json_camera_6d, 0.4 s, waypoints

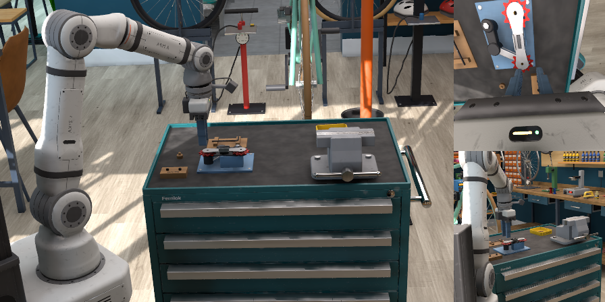R -63 -34 2003, 7 92 39, -7 40 -91, 26. Base. Camera 856, -6 -92 -40
{"arm": {"position": [-0.063, -0.034, 2.003], "rotation": [0.995, -0.031, -0.093, -0.073, 0.399, -0.914], "gripper": 0.026}, "base": [0.000, 0.000, 0.000]}

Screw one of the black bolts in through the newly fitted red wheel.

{"arm": {"position": [-0.126, 0.003, 2.003], "rotation": [0.995, -0.024, -0.096, -0.079, 0.399, -0.914], "gripper": 0.026}, "base": [0.000, 0.000, 0.000]}
